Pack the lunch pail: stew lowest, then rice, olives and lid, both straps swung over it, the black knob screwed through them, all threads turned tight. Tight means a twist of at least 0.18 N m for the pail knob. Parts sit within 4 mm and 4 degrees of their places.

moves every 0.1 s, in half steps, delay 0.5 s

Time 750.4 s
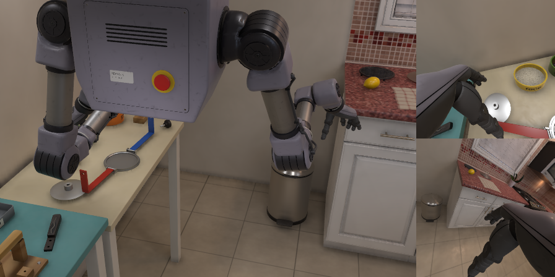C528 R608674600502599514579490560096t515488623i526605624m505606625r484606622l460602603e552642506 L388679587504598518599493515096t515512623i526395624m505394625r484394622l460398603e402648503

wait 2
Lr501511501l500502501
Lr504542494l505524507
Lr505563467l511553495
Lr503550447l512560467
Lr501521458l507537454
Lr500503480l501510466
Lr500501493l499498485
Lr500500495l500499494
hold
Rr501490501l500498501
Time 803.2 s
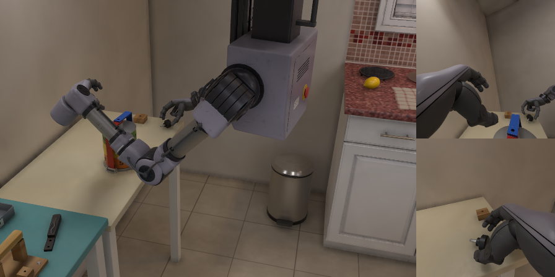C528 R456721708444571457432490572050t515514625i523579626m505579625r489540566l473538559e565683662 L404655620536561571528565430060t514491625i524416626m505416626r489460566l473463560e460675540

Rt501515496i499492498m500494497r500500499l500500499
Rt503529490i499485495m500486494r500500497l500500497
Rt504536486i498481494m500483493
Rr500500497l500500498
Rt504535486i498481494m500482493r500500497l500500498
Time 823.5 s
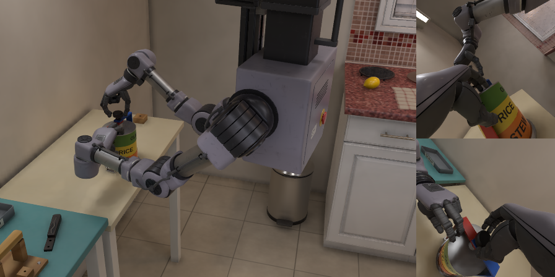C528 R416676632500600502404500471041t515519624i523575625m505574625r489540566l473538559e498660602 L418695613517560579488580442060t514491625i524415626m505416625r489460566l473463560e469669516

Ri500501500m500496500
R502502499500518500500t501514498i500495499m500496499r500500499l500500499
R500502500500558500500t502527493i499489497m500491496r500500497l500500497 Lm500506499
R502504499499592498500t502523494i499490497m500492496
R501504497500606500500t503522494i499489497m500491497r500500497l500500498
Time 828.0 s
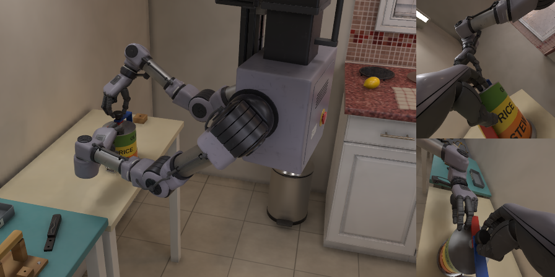C528 R417676632500600500408500460028t514525624i522568625m505568624r489540563l473538557e498661601 L418695613517560578488580442060t514491625i524416625m505416625r489460566l473463560e468669516

R497504499502614499500t504522494i499489497m500491497l500501498 Lm500505500
R497504499502614499500t504520495i499490498m500492498r500501498l500501498
R496504500501614497500r500501498
R496504500501614497500t504523494i499490497m500491497r500501499l500501499
R496504502502606499500t504519495i499492497m500493497
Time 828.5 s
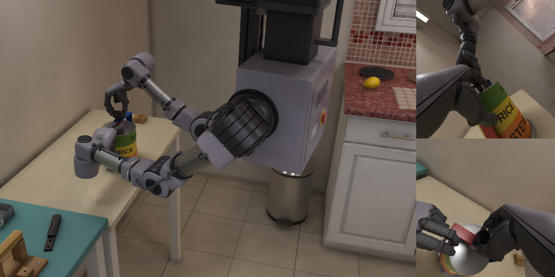C528 R416676632500600499418501558028t514524624i522568625m505567625r489540559l473538554e496665580 L418695612517560578488580442060t514491625i524415626m505416625r489460566l473463560e469669516

R498504501502576499500t502508499i500497499m500497499
R500502500502536499500t501500500i500501500m500500501r500499501l500499501
Rt501499500m500500501 Li500501499
Ri500501501m500501500
Rt501499500i500501500
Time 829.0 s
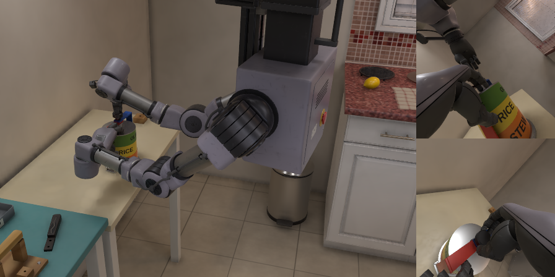C528 R416676632500600499507501600029t513523624i522567625m505567625r488542556l472539551e485649580 L418696612517560579488580442061t514491625i524415626m505415625r489460566l473463560e469669516

R500502500t501498500i500503500m500502499
Rt501496500i500505500m500505500r500500502l500500501 Li500500501
R500500500500502500500t501498500m500505500r500499505l500499504
R500500500500494500500m500503500r500499506l500499505 Lm500506500
R500500500500454500500r500499506l500499505
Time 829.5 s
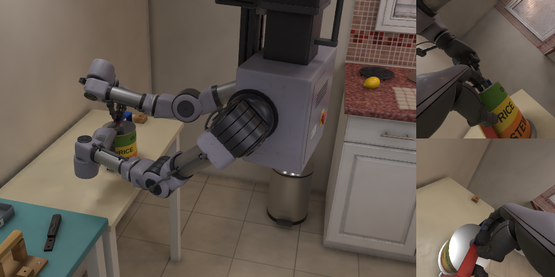C528 R416676632500600500532500595034t513521624i522570626m505570625r488541557l473539552e483644581 L418696612517560578488580442060t514491625i524416625m505415625r489460566l473463560e469669516

R501500497500412500500t501501500r500500504
R505500496500392500500l500500502
R504500498500386500500r500500501
R503500501502386499500r500500501
R503500501502388499500
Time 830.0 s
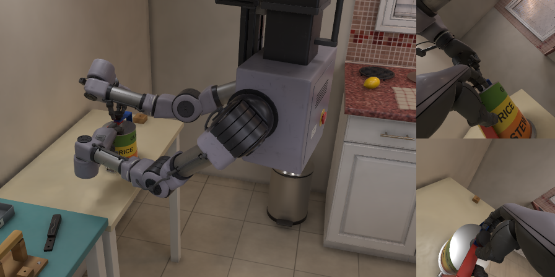C528 R415676632500600500519500598041t514518624i523574626m505575625r489540563l473537557e485648580 L418695613517560578488580442060t514491625i524416626m505416625r489460566l473463560e469669516

R502500499500386500500
R502500499498388501500 Lm500506499
R502498499498386501500
R503498501500384500500
R503500501499386498500
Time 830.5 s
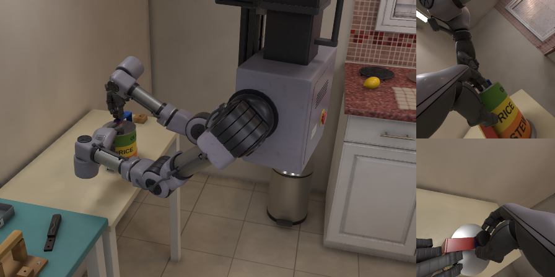C528 R416676632500600500426500568040t515519624i523574626m505575625r489540566l473537559e496664580 L418695612517560578488580442060t514491625i524415626m505415626r489460566l473463560e469669516

R503500501497388499500t500502500i500497500m500499500
R503498501497392499500t500505500i499494500m500495500
R504498503497400499500t500505500
R503498501497430499500t500505500i499494500m500495500 Li500500499
R503498501498470501500t500499500i500498500m500495500
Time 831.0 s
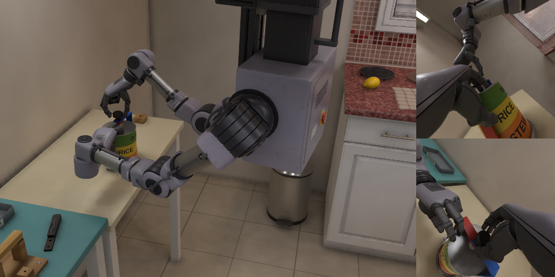C528 R416676632500600502405501470040t515519624i523574626m505575625r489540566l473537559e498661600 L418695613517560579488580442060t514491625i524415626m505416625r489460566l473463560e469669516

Rt500504499i500496499m500499500
R502500499500502500500t501520495i499488497m500493497r500500498l500500499
R500502500499536498500t503534488i499482494m500486494r500500497l500500497 Li500500501
R499502498499578498500t504536486i498480493m500484493r500500497
R499502498500602500500m500484494r500500497l500500497
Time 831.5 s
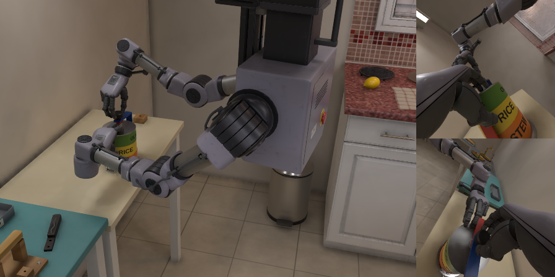C528 R416676632500600500447500415032t515522625i523570626m505569625r489540566l473537559e491643611 L418695613517560578488580442060t514491625i524416625m505416625r489460566l473463560e469669516

R499502498500612500500t504533487i498481494r500500497l500500498
R499502498500612500500t503532489i499482495m500485495r500500497l500500498
R497502499500612500500t503529490i499483495m500486495r500500497l500500498
R497502499502612499500t503527491i499485496m500488496r500501497l500501498
R497502499502612499500t503524492i499487496m500490496r500501497l500501498
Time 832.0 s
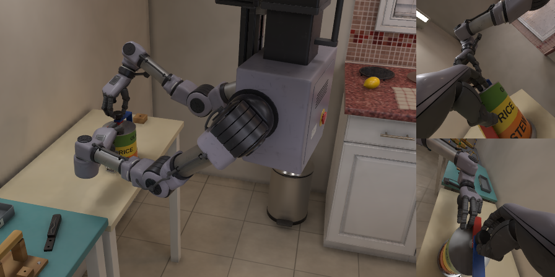C528 R417676632500600500415500448028t515525624i522568625m505568625r489540563l473537556e497657605 L418695613517560578488580442060t514491625i524415626m505416625r489460566l473463560e468669516

R497502499502614499500t503521494i499488497m500491497l500501498
R497502499502612499500t503519495i499489497m500492497r500501498
R497502499502612499500t503521494i499488497m500491497l500501499
R497502499502612499500t503522494r500502499
R497502499501614497500t503525493i499487497m500490497l500501499
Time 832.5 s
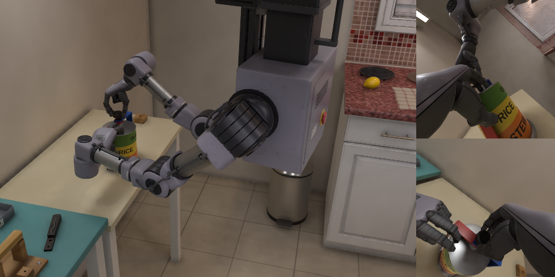C528 R416676632500600499411500546028t515525624i522568626m505568625r488541558l473538553e497666584 L418695613517560578488580442061t514491625i524415626m505415625r489460566l473463560e469669516

R498502501501612497500t503524493
R500502500502582499500t502511498i500494499m500495499r500499500
R502502499502540499500t501500500i500501500m500499500l500500501
R499502498500482500500t501499500m500500499 Lm500505500
R499500498497426499500t501499500i500501500m500501500
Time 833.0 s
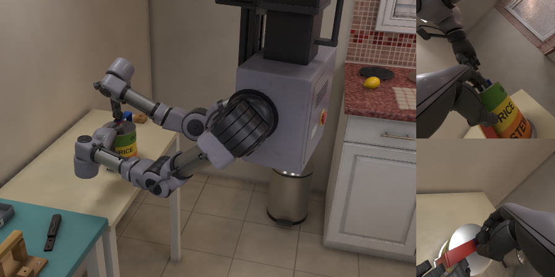C528 R416676632500600499494501600029t514524624i522568626m505568625r488543556l472539551e488654578 L418695612517560578488580442060t514491625i524415626m505416625r489460566l473463560e469669516

R503500496499396498500i500501500
R504500498502388499500t500498500i500502500m500502500
R502500499501388502500t500496500i501505500m500505500r500499502l500499501
R503500501501386502500m500505500r500499505l500499504
R503498501500386500500t501498500m500503500r500498507l500498505
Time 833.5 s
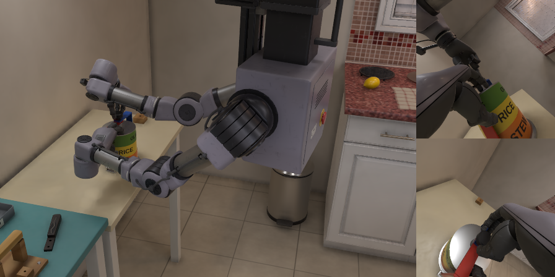C528 R415676632500600499506501600032t514523624i522569626m505570625r488542556l472540552e487651579 L418695612517560578488580442061t514491625i524415626m505416625r489460566l473463560e469669516

R502498499500386500500m500499500l500499505
R502498499500388500500t500501500m500499500r500499505l500499504
R502500499500388500500m500499500
R503500501497386499500
R504498503497386499500t500501500i500498500m500499500r500500501
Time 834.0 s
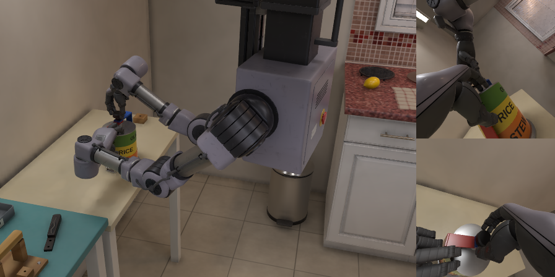C528 R416676632500600500423500564041t515519624i523574626m505575625r488541559l473539554e495664579 L418695612517560578488580442061t514491625i524415626m505415625r489460566l473463560e469669516

R504498503497390499500t500504500i499494500m500496500
R503498501497394499500t500505500i499493500m500495500
R503498501497418499500t500505500i499493499m500495500
R501496502498458501500t500499500m500495500
Rt500508498i500494498m500497499
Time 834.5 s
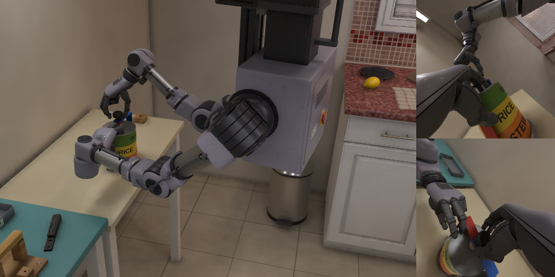C528 R416676632500600501410501457040t515519624i523574626m505574625r489540565l473537559e498659603 L418695613517560579488580442061t514491625i524415626m505415625r489460566l473463560e469669516

Rt501524493i499487496m500491496r500501498l500500498
R500500500500524500500t502535488i499482495m500486494r500500497 Li500501499
R500500500500566500500t501527492i499486496m500490496r500500497l500500497 Lm500507499
R497500499500596500500t502529490i499484495m500488495r500500497
R497500499500610500500t503530490i499483495r500500497l500500498
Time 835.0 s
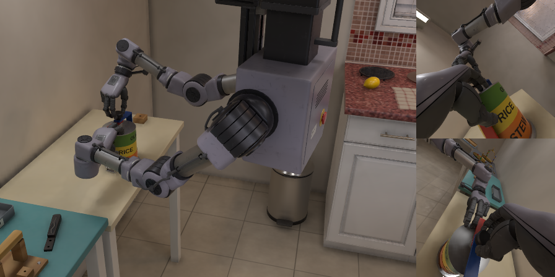C528 R417676632500600500448500415031t516522625i522568625m505568625r489540566l473537559e491643611 L418696612517560578488580442061t514491625i524415626m505415625r489460566l473463560e469669516

R497500499500614500500t504530489m500487495r500500497l500500498
R497500499500612500500t504528490i499485495m500488495r500501497l500500498 Li500500501
R498502501502614499500t504526492i499486496m500489496r500501497l500501498
R498502501502612499500t503524492i499487496m500490496l500501498
R498502501502612499500t503524493m500491497r500501498l500501498
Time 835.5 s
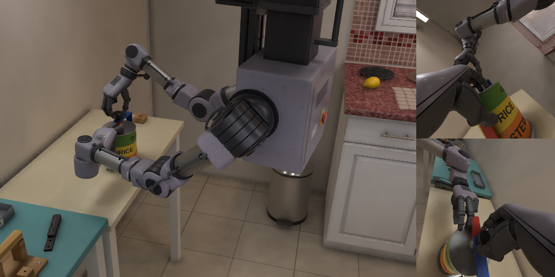C528 R417676632500600500408500461028t515524624i522567625m505568625r489540561l473537556e498660603 L418695613517560578488580442060t514491625i524416625m505416625r489460566l473463560e468669516

R500502500502612499500t503522494i499488497
R500500500502614499500i499489497m500492497r500501499l500501499
R500502500502614499500r500501499
R498502501501614497500t503521494l500501499
R497502499501614497500l500501499 Li500500499
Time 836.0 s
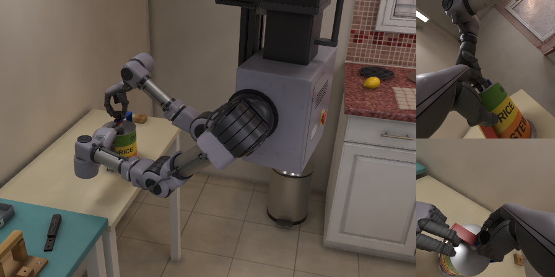C528 R416676632500600499418500558028t514524624i522566625m505568625r488541557l473538552e497665582 L418695613517560578488580442060t514491625i524416626m505416625r489460566l473463560e469669516

R500500500502596499500t502512497i499494498m500495498
R502500499502554499500t501501500i500499500m500499500l500500501 Lm500506500
R502500499500522500500t501499500i500501500m500500501l500499501
Rm500501500
Rt501499500i500501500 Li500500501
